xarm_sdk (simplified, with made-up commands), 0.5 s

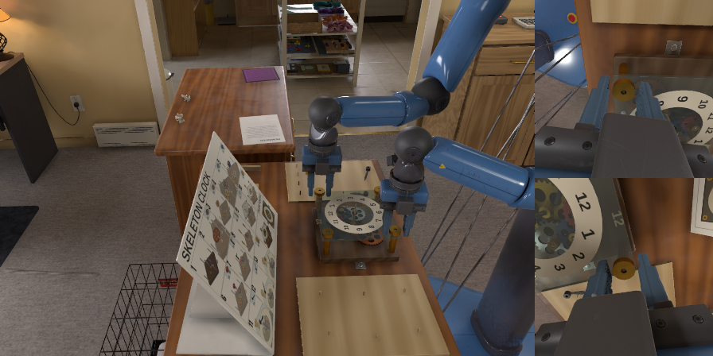R 506 -29 93, 0 0 -100, 100 -9 0, 35. L 349 127 94, 0 0 -100, 99 -16 0, 35. Base. Camera 644 834 752, 0 -81 -58, -100 2 -2
right.set_servo_cartesian([505.6, -28.7, 93.5, 180.0, 0.1, 85.1])
right.set_gripper_position(317)
left.set_servo_cartesian([349.2, 127.2, 93.9, 179.9, -0.1, 80.6])
left.set_gripper_position(317)
base.move(0.0, 0.0, 0.0)

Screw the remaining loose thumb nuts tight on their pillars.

right.set_servo_cartesian([505.7, -28.7, 93.8, 180.1, 0.1, 128.3])
right.set_gripper_position(0)
left.set_servo_cartesian([349.8, 127.3, 94.3, 180.0, -0.1, 131.5])
left.set_gripper_position(0)
base.move(0.1, -0.1, 0.0)
